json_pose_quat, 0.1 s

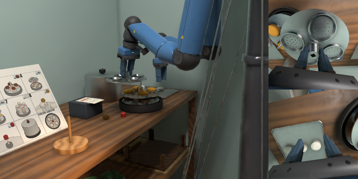R 340 -365 112, 0 0 -100, 26 97 0, 57. L 441 -31 201, 23 -15 -96, 57 82 1, 29. Base. Camera 55 1144 398, 28 -94 -22, -96 -28 -4
{"right": {"position": [0.340, -0.365, 0.112], "rotation": [0.001, -0.131, -0.991, -0.002], "gripper": 0.057}, "left": {"position": [0.441, -0.031, 0.201], "rotation": [0.133, 0.297, 0.945, -0.038], "gripper": 0.029}, "base": [0.000, 0.000, 0.000]}

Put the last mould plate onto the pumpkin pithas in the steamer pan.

{"left": {"position": [0.429, -0.086, 0.202], "rotation": [0.130, 0.361, 0.922, -0.052], "gripper": 0.000}}
